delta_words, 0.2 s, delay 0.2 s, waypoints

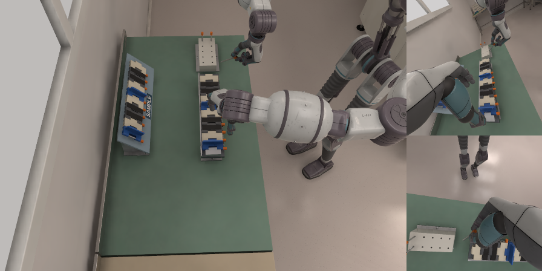R 157 1114 1090, -68 67 29, 62 74 -26, 0, tips 21 44 153, 24 71 155, 9 56 79. L 80 1013 700, 0 100 0, 39 0 -92, 94, tips 21 0 153, 30 -115 155, 6 -115 155. Base. Camera 1282, 1 85 53, 100 -1 0

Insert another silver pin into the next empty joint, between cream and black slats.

R right 30 down 31 near 53 tipaway 4 ccw 9 tipleft 15t501514496i502487495m500500500 L left 1 tipaway 0 open 1t500500500i501499500m500499500 B500500500
